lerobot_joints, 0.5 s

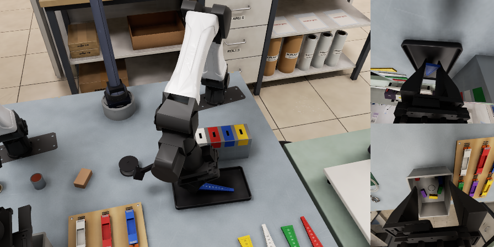R joints 0 27 72 83 88 1, 399 -294 119, -4 4 -100, 2 100 4, 75. L joints 38 25 96 65 114 106, 360 101 19, 17 38 -91, -92 40 -1, 26. Camera 804 -86 728, -66 25 -71, 36 93 0
{"right_j1.pos": -0.3, "right_j2.pos": 27.1, "right_j3.pos": 71.9, "right_j4.pos": 83.1, "right_j5.pos": 87.6, "right_j6.pos": 0.6, "right_grip.pos": 100, "left_j1.pos": 38.3, "left_j2.pos": 25.3, "left_j3.pos": 96.4, "left_j4.pos": 64.5, "left_j5.pos": 113.8, "left_j6.pos": 106.4, "left_grip.pos": 35}

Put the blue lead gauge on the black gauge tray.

{"right_j1.pos": -0.3, "right_j2.pos": 27.1, "right_j3.pos": 71.9, "right_j4.pos": 83.1, "right_j5.pos": 87.6, "right_j6.pos": 0.6, "right_grip.pos": 100, "left_j1.pos": 38.6, "left_j2.pos": 25.2, "left_j3.pos": 95.3, "left_j4.pos": 67.0, "left_j5.pos": 113.6, "left_j6.pos": 107.2, "left_grip.pos": 80}
